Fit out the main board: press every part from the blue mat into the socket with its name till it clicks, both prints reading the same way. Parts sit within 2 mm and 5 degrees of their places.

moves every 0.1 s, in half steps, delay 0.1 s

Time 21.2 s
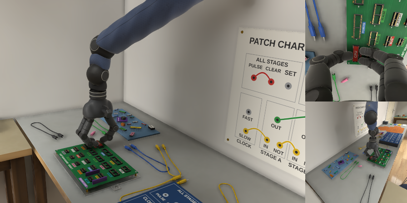C517 R454620498500600500419500442014t500481659i515518660m485518660e535475456

R496486510
R493482528500502498500
R490478556
R487478588500502500500e469486541
R484480612500504500500e454490554
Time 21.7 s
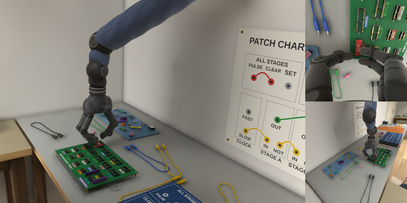C517 R453617504500600500418500442014t500481659i515518660m485518660e533474460

R484484622e446496560
R484490622500502500500e444498560
R484492622500504500500
R482496621
R482498623502502498500
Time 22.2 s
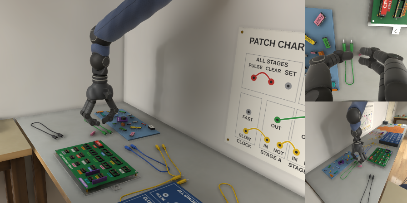C517 R449615536500600499417499445014t500481659i515518660m485518660e519472475

R484506622504504498500e426516558
R484510622e420518557
R484514622502502500500e410528559
R482518615502502498500e402532557
R485518600504504498500
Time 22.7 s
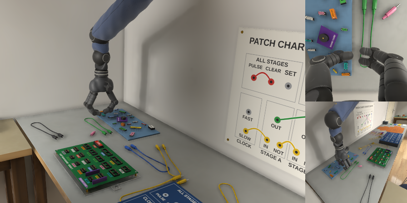C517 R445617569499600498415499447014t500481659i515518660m485518660e497476492

R490522568
R495516538
R498506512
R500500500
hold
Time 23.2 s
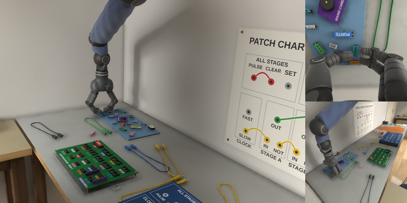C517 R442621586500600499414500449014t500481659i515518660m485518660e482481499

hold
R498502496
R500508496
R502510498
R500508498
